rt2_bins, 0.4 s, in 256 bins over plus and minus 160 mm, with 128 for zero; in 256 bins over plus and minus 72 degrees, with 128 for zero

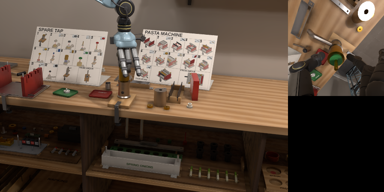R 667 -422 154, 0 -1 -100, -85 -53 0, 68, tips 0 -47 176, 30 125 156, 0 44 178, -30 124 157. Camera -794 -851 600, 91 21 -35, 23 -97 3

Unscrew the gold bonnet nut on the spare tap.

0 127 128 128 128 128 129 146 128 129 129 128 128 128 128 126 128 128 128 128
